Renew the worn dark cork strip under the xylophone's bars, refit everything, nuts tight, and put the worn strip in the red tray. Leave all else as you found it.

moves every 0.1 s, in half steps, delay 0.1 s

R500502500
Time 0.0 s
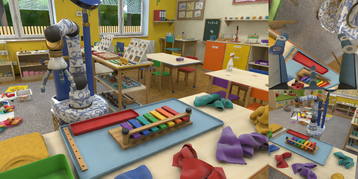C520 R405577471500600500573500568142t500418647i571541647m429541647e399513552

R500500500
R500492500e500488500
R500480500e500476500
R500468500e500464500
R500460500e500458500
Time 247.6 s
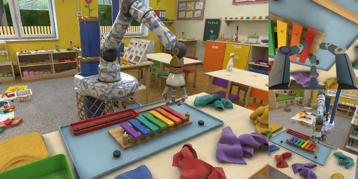C520 R546593470499600500597500525042t500471647i524515646m475515647e491483505

R485500604504598502500i501499501
R483514604504602500500
R485530596504602500500
R488546571503596499500
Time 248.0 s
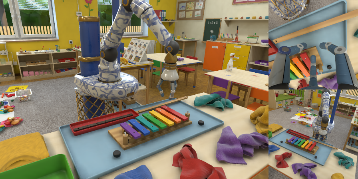C520 R543595492501600503588501453042t500471647i525514647m475514647e491477518

R492556546503586499500
R494552524503564499500
R497540510502540501500
R499522502500520500500
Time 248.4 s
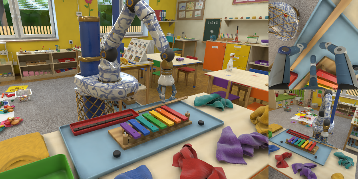C520 R541605498502600503556502417042t500471647i525514647m475514647e497479520

hold
hold
hold
R500504500
R500510500501500498500
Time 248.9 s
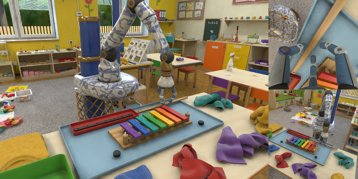C520 R541606498503600503553501415042t500471647i525514647m475514647e498480520

R500512500
R502514501501502498500
R501514503
R500514500
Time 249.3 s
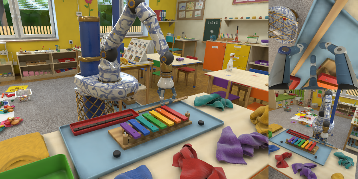C520 R542608499504600504552501415042t500471647i525514647m475514647e499481518

R498514499
R500514500
R500512500
R500508500
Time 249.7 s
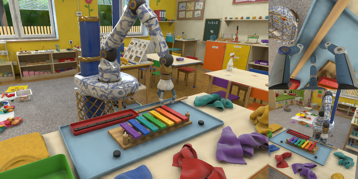C520 R542611499504600504552501415042t500471647i525514647m475514647e500482518

hold
hold
Rt500503500i497498500m503498500
Rt500505500i495497500m505497500
Rt500505500i495497500m505497500
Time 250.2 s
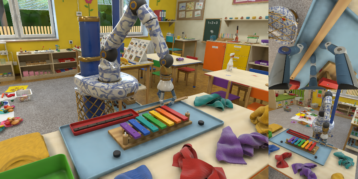C520 R542611499504600504552501415039t500472647i524513647m476514647e500482517

Rt500505500i495497500m505497500
Rt500501500i498499499m502499499
Rt500504499i494497498m506497498
Rt500504498i494497497m506497497
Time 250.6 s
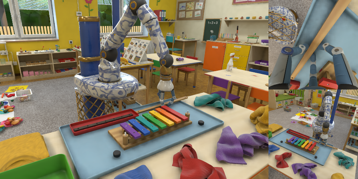C520 R542611499504600504552501415029t500476647i519511647m481511647e500482517

R500498500t500505498i494497498m505497498
R500494500i497497499m503497499
R500490500i497497499
R500486500
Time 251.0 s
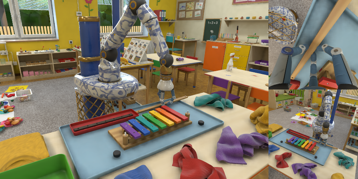C520 R542610499504600504552501415024t500477646i515510646m485510645e499481518

R500482500
R500476500
R499466497
R498452495
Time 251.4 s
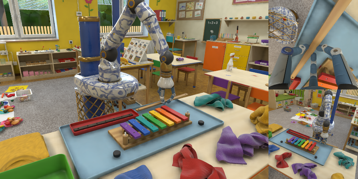C520 R542605499504600504552501415023t500477646i514510645m485510646e496478520

R497434485
R493424470501500503500
R485434441501498503500
R482450412499498502500
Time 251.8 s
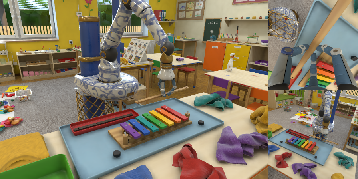C520 R540591494503600504553501415023t500477646i514510645m485510646e488474523

R479474397498498504500
R478494390
R477502387
R475504386499498502500
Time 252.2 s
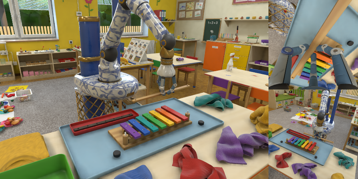C520 R536585471502600503554502416023t500477646i514510645m485510646e488477513

R474502388496498503500
R476504389496498503500
R476504389
R476508393497498501500
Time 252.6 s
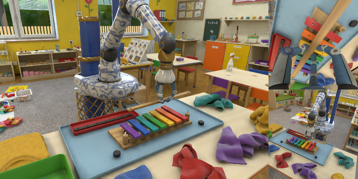C520 R531586447500600503555502416023t500477646i514510645m485510646e490485501

R480516409i499497499
R486526427497500501500
R491532452
R495532475
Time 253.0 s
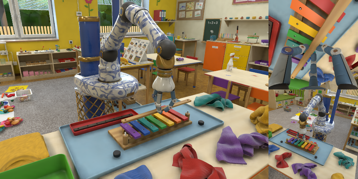C520 R527589429499600502555502417023t500477646i514510645m485510646e491494490

R497518492
hold
hold
R502502501
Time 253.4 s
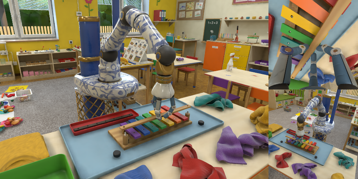C520 R526592427499600502555502417023t500477646i514510645m485510646e491495489

hold
R500502500
R500502500
R502506501
R504510502
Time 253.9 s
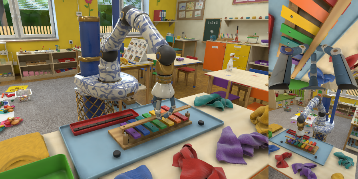C520 R527593427499600501555501417023t500477646i514510645m485510646e491495489

R504512502
R505512503
R506512501
R504512502
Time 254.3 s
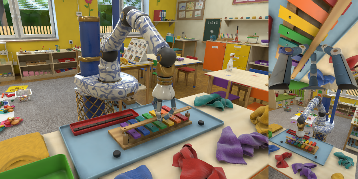C520 R528595427499600501555502417023t500477646i514510645m485510646e492497489

R500512500
R500512500
R500512500
R500510500
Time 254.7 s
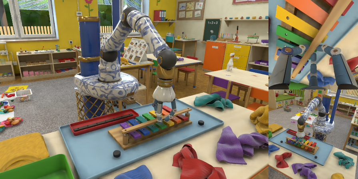C520 R528597427499600501555502417023t500477646i514510645m485510646e493497488

R500510500
R500512500
R500512500
R500510500
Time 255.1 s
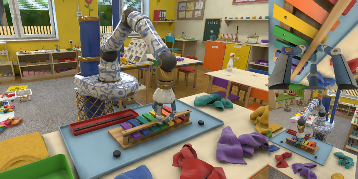C520 R528599427499600501555502417023t500477646i514510645m485510646e493498488

R500510500
hold
R500502500
hold
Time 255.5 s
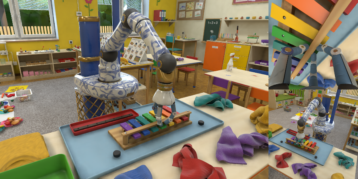C520 R528600427499600501555502417023t500478646i514510645m485510646e493499487

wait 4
Rt500504499
Rt500502500i499499500m501499500
Rt500499500i501500500m499500500
Ri501501500m499501500
Rt500498500i502501500m498501500
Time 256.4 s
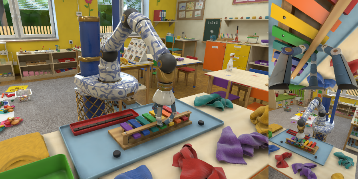C520 R528600427499600501555502417024t500477646i515511646m485511646e493499487

Rt500497500i503501500m497501500
Rt500495500i504502500m496502500
Rt500494500i506502500m493503500
Rt500494500i506502501m494502501
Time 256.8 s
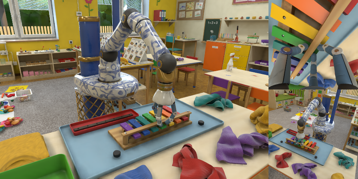C520 R528600427499600501555502417031t500473646i518512646m482512646e493499487

hold
Rt500499500i503501501m497501501
Rt500503501m497501501
R500500500t500502500i497498499m501498500
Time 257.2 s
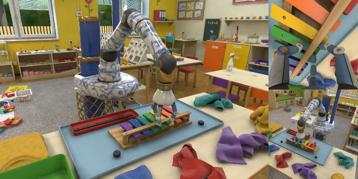C520 R528600427499600501555501417040t500469646i523514646m478513646e493499488

R500498500t500504499i495497498m504497499
R500494500t500501500i501500500m498501500
R500490500
R500486500
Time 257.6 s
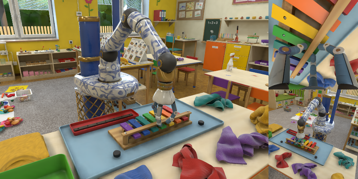C520 R528599427499600501555501417036t500472646i521512646m478513646e493498488

R500484500
R498482499
R490478493500496500500
R478472482500488500500
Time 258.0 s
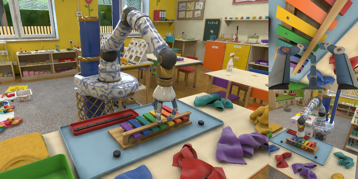C520 R528595427499600501555501417040t500472647i523514646m475514646e492496489

R457474465500468500500
R435482447500446500500
R418492433500426500500
R408498426500414500500
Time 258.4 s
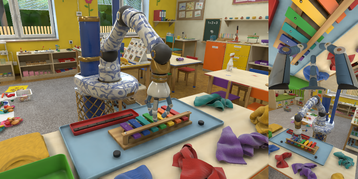C520 R517589418499600501578501437040t500472647i524514646m475514646e483497483

R406502425500408500500
R407504423500402500500
R409514424498400499500
R411528427498404499500
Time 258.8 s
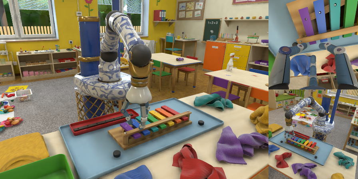C520 R497589401499600501600501501040t500472647i524514646m475514646e470506473

R428548443500412500500
R452566462500420500500
R475566478498438499500
R491552491498460499500
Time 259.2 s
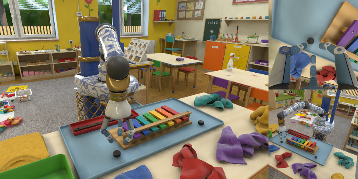C520 R484600391500600501581499559040t500472647i524514646m475514646e463519466

R497532496497480501500
R500514500499492502500
hold
hold
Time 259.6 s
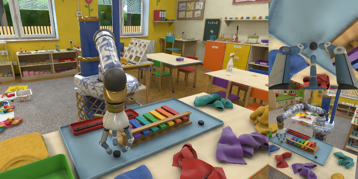C520 R483605390500600500571500570040t500472647i524514646m475514646e463521465

hold
R500506500
R501510503
R501514503
R499512502
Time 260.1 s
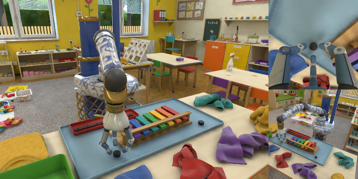C520 R483606390500600500572500570040t500472647i524514646m475514646e463521465

R500514500
R500514500
R500514500
R500514500
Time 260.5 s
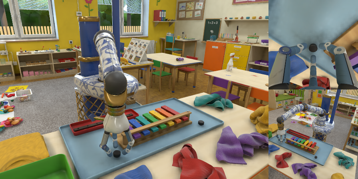C520 R483609390500600500572500570040t500472647i524514646m475514646e463522465

R500514500
R500514500
R499510502
hold
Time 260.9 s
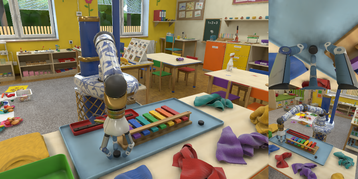C520 R483611390500600500572500570040t500472647i524514646m475514646e463524464

R500502500
hold
Rt500501500
Rt500506500i495497500m505497500
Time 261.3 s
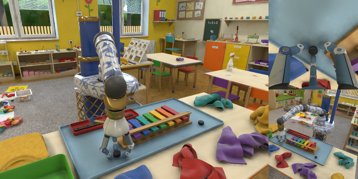C520 R483612390500600500572500570040t500472647i524514646m475514646e463524464

Rt500511500i492495500m509494500
Rt500503499i496498499m504498499
Rt500506498i493496497m507496497
Rt500501500i499500500m501500500
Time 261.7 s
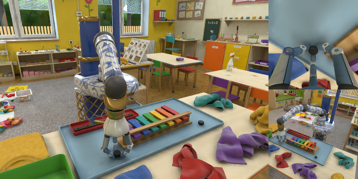C520 R483612390500600500572500570027t500479646i518510646m481511646e463524464

Rt500505499i496498499m505498499
Rt500506498i494496498m507496498
Ri493496497
R500500500
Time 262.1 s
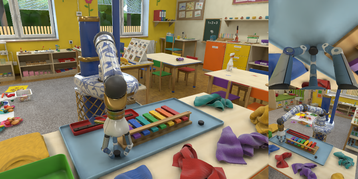C520 R483612390500600500572500570024t500481646i517510646m482511646e463524464

R500496500
R502480501
R501458503500502500500
R503432508500504500500
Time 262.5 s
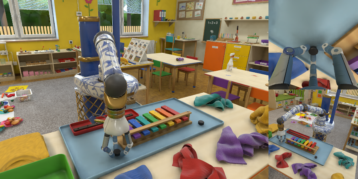C520 R483608390500600500572500570024t500481646i517510646m482511646e463521465

R506410514500504500500
R517418533500504500500
R530444556501504498500
R532474561501504498500
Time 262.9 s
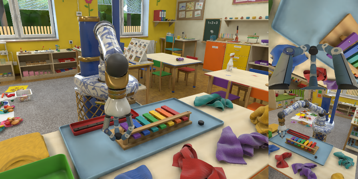C520 R486592395500600499574501567024t500481646i517510646m482510646e463506472

R526496549502504501500
R516506531
hold
hold
